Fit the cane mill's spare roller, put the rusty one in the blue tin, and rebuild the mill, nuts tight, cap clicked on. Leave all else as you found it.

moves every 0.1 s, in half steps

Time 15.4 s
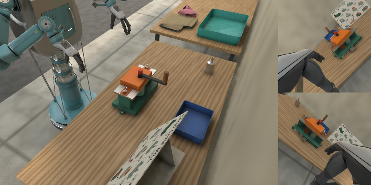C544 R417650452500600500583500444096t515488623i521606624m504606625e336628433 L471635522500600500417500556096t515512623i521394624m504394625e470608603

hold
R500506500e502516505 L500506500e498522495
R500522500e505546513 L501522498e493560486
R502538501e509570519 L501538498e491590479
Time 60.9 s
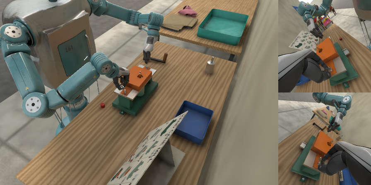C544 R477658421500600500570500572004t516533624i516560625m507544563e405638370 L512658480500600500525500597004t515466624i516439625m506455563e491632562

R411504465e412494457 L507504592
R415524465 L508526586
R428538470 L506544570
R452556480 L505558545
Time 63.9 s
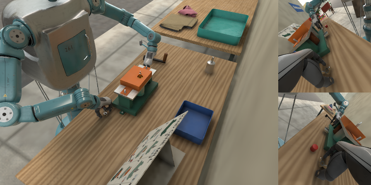C544 R456697413500600500570500572032t515514623i515580624m507543571e375648368 L514697501500600500525500597032t515485624i515420625m506457571e477639576

R500436500t500501501i500499501 L500438500t500498500i500501500e511468515
R500418500t500506501i500494501 L499418502t500495501i500506501m500499502
R500412500 L500410500t500495501i500507501
R500408500t500504500i500496500 L500408500m500500501
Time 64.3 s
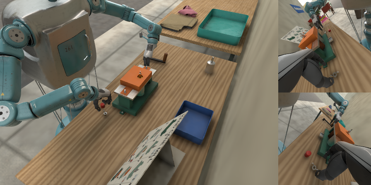C544 R456681413500600500570500572029t515516624i515577625m506543574e377643364 L514681501501600500525499597029t515483624i515423626m506456574e479631579

R501408498 L500410500t500498500
R500410500m500501501 L500410500
R500414500 L500412500
R500424500 L500424500
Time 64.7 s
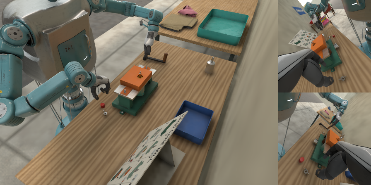C544 R456664413500600500570500572027t515518624i515576625m506543574e382636361 L514664501501600500525499597026t515482624i515424626m506456574e482625580

R500438500 L500438500
R500464500 L500464500
hold
hold
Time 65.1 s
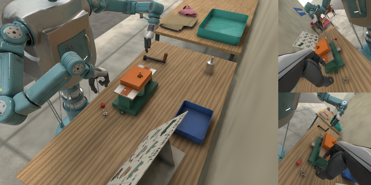C544 R456653413500600500570500572027t515518624i515576625m506544574e385633360 L514653501500600500525499597026t515482624i515424626m506456574e484623579

hold
Lt500502501i500497500m500500501
Lt500514501i500483498m499498509
Lt500534496i501464491m498473534
Lt500546486i505457485m498435538
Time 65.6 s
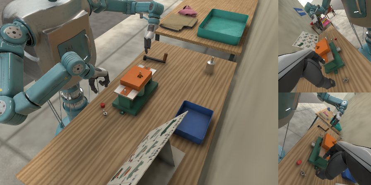C544 R456653413500600500570500572027t515518624i515576625m506544574e385633360 L514653501500600500525499597052t515497625i515406623m505452589e484623579

Lt500538483i506464484m499421521
Lt499522486m500444500
Lt500509492m500475494
Lt500503496i501498498m500490495
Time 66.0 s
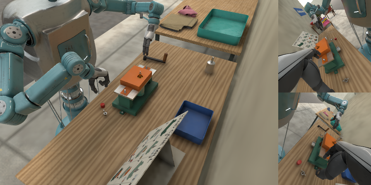C544 R456653413500600500570500572027t515518624i515576625m506544574e385633360 L513653501500600500525499597096t515534609i521371608m504377612e484623579

hold
Rt500498501i500502501m500500501
Rt500486501i500517499m500502509
Rt500466496i501535492m498527534
